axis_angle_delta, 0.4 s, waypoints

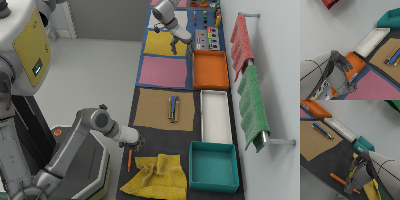R 487 -197 55, 1 0 -100, 100 3 1, 9, tips 17 33 122, 18 68 124, 7 47 80, -11 44 71. L 679 271 153, 0 0 -100, -96 28 0, 44, tips 14 -20 134, 25 -81 135, 6 -81 135, -11 -82 131. Base. Camera 608 -766 1036, -5 64 -77, 100 7 0

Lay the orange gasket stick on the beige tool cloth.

right position: -0.7 -1.3 -2.1; rotation: -0.26 0.76 0.59 0.2; gripper: 0.9; thumb: 0.0 0.0 0.0; index: 0.0 0.0 0.0; middle: 0.0 0.0 0.0; ring: 0.0 0.0 0.0
left position: 0.0 0.0 0.0; gripper: 4.5; thumb: 0.0 0.0 0.0; index: 0.0 0.0 0.0; middle: 0.0 0.0 0.0; ring: 0.0 0.1 0.0
base: 0.0 0.0 0.0
